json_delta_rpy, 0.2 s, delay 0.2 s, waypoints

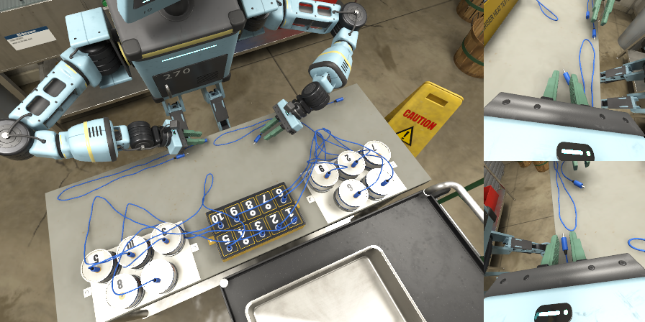R 301 -55 47, 0 82 -58, 100 1 1, 22. L 376 168 48, 1 -82 -58, -100 -2 0, 22. Base. Camera 825 -92 876, -41 15 -90, 37 93 -1

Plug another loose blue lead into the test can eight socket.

{"right": {"position": {"x": -4.6, "y": 1.9, "z": -10.0}}, "base": {"forward": -0.5, "left": 0.2, "turn_left": 0.0}}
